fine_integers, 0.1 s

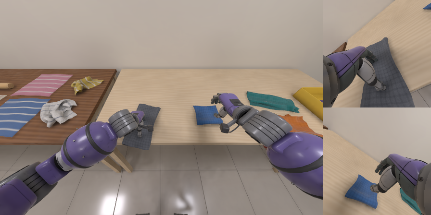R 495 -241 928, 45 1 -90, 90 1 45, 44, tips 15 17 124, 21 76 125, 4 76 125, -12 77 122. L 467 104 815, 1 -1 -100, -100 -1 -1, 83, tips 14 1 125, 21 -95 125, 4 -98 125, -13 -91 121. Base. Head 0 48. Camera 171 0 1292, 67 0 -74, 0 -100 0
49532,-24142,92836,19584,19742,4677,4376,1483,1733,12429,2108,7611,12534,386,7607,12537,-1246,7678,12157,46738,10359,81513,-22246,22112,-199,8258,1369,130,12478,2115,-9464,12548,414,-9791,12519,-1284,-9094,12131,0,0,0,18,8372

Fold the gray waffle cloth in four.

49547,-24135,92828,19585,19743,4675,4361,1496,1689,12429,2111,7596,12534,388,7662,12536,-1245,7733,12155,46438,10459,81213,-22437,21916,-198,8403,1523,378,12471,2112,-9519,12546,379,-9786,12549,-1289,-9114,12132,10,-10,0,20,8370
